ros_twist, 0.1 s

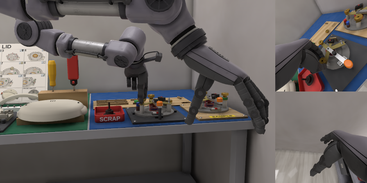R 622 -8 113, 0 0 -100, 100 0 0, 96, tips 15 -12 123, 26 105 124, 5 106 125, -16 106 122, -40 102 103. L 345 408 62, 0 0 -100, 17 -99 0, 19, tips 16 -29 124, 22 -64 126, 5 -61 125, -11 -40 62, -27 -38 56. Base. Camera 627 -523 253, -30 94 -17, 95 30 -1

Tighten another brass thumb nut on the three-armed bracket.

right_twist: {linear: {x: 0.000, y: 0.000, z: 0.000}, angular: {x: 0.00, y: 0.00, z: 0.00}}
right_gripper: {position: 0.096}
right_thumb: {thumb_x: 0.000, thumb_y: 0.000, thumb_z: 0.000}
right_index: {index_x: 0.000, index_y: 0.000, index_z: 0.000}
right_middle: {middle_x: 0.000, middle_y: 0.000, middle_z: 0.000}
right_ring: {ring_x: 0.000, ring_y: 0.000, ring_z: 0.000}
right_little: {little_x: 0.000, little_y: 0.000, little_z: 0.000}
left_twist: {linear: {x: -0.005, y: -0.007, z: 0.007}, angular: {x: 0.00, y: 0.02, z: -1.95}}
left_gripper: {position: 0.004}
left_thumb: {thumb_x: 0.000, thumb_y: 0.000, thumb_z: 0.000}
left_index: {index_x: 0.000, index_y: 0.000, index_z: 0.000}
left_middle: {middle_x: 0.000, middle_y: 0.010, middle_z: -0.010}
left_ring: {ring_x: 0.000, ring_y: 0.000, ring_z: -0.017}
left_little: {little_x: 0.000, little_y: 0.000, little_z: -0.009}
cmd_vel: {linear: {x: 0.000, y: 0.000}, angular: {z: 0.00}}
